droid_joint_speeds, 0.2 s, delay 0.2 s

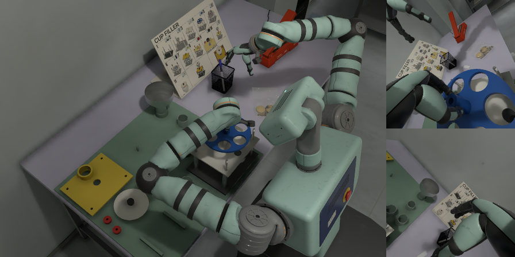R joints 151 93 -104 123 -111 90 -147, 475 -240 1096, 0 0 -100, 100 0 0, 81, tips 13 -10 103, 18 89 104, 3 90 105. L joints 103 38 -56 121 103 -97 83, 401 -70 993, 0 0 -100, -60 80 0, 10, tips 13 -24 104, 13 -54 105, 5 -38 53. Torso joints 148. Base. Camera -29 643 1993, 40 -49 -78, -78 -62 -1

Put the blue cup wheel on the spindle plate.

[0.00, 0.00, 0.00, 0.00, 0.00, 0.00, 0.00, 0.00, 0.000, 0.000, 0.000, 0.000, 0.000, 0.000, 0.000, 0.000, 0.000, -0.05, -0.01, -0.03, 0.04, -0.08, 0.02, 0.02, 1.00, 0.000, 0.000, 0.000, 0.000, 0.000, 0.000, 0.000, 0.000, 0.000, 0.000, 0.000, 0.000, 0.00]
